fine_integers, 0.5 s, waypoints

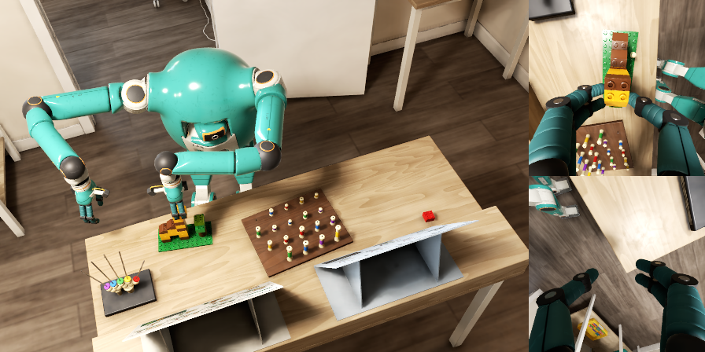R 431 -369 913, 0 0 -100, 99 -15 1, 52, tips 0 -35 145, 12 34 146, -12 34 146. L 453 -77 935, 2 -1 -100, -99 -13 -2, 27, tips 0 22 144, 12 -22 146, -12 -23 146. Base. Camera 1427 280 2362, -61 -4 -79, 1 100 -6
43104,-36939,91295,23765,20443,4,5201,0,-3503,14528,1152,3415,14618,-1152,3401,14622,45269,-7697,93509,-23608,20649,-428,2738,0,2190,14380,1151,-2244,14580,-1152,-2271,14558,0,0,0

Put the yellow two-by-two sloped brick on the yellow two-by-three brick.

43076,-36933,91364,23761,20439,10,5248,0,-3557,14536,1151,3425,14611,-1151,3410,14615,45222,-7696,93423,-23649,20620,-369,4283,0,3026,14470,1151,-3020,14677,-1152,-2947,14656,5,45,4
